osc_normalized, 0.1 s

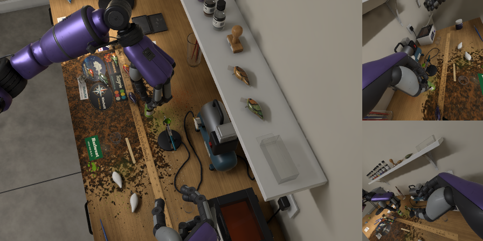R 648 217 290, -7 91 -42, 100 8 1, 50, tips 26 43 218, 42 120 220, 11 121 220, -17 71 116, -37 68 105. L 682 673 130, -8 -4 -100, -62 79 2, 12, tips 25 -64 217, 42 -102 219, 11 -101 219, -17 -75 97, -39 -74 88. Camera 544 -145 1366, 16 48 -86, 96 -29 1

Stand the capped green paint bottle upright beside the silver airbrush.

[0.000, 0.000, 0.000, 0.000, 0.000, 0.000, 0.40, 0.000, 0.000, 0.000, 0.000, 0.000, 0.000, 0.000, 0.000, 0.000, 0.000, 0.000, 0.000, 0.000, 0.000, 0.000, 0.001, 0.000, -0.004, 0.000, 0.000, 0.000, 1.00, 0.000, 0.000, 0.000, 0.000, 0.000, 0.000, 0.000, 0.000, 0.000, 0.000, 0.000, 0.000, 0.000, 0.000, 0.000]
